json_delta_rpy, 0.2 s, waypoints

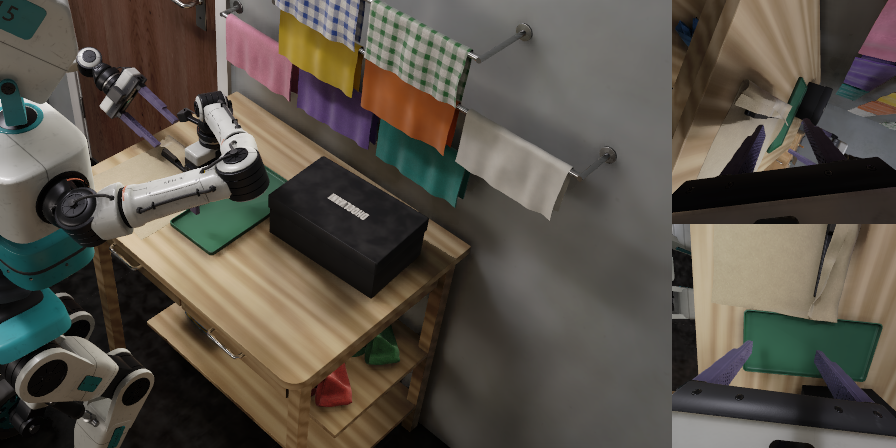R 425 -169 79, 0 -1 -100, 100 -1 0, 115. L 483 99 84, 16 -90 -40, 54 -26 80, 71. Base. Camera -542 -1353 1480, 55 46 -70, 69 -72 7

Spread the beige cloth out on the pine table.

{"right": {"position": {"x": 0.2, "y": 1.0, "z": 0.0}, "rotation": {"roll": 0.0, "pitch": -0.1, "yaw": 0.0}}, "left": {"position": {"x": 1.4, "y": 1.4, "z": -2.0}, "rotation": {"roll": -4.3, "pitch": 7.9, "yaw": 1.1}}, "base": {"forward": -0.6, "left": 0.0, "turn_left": 0.0}}
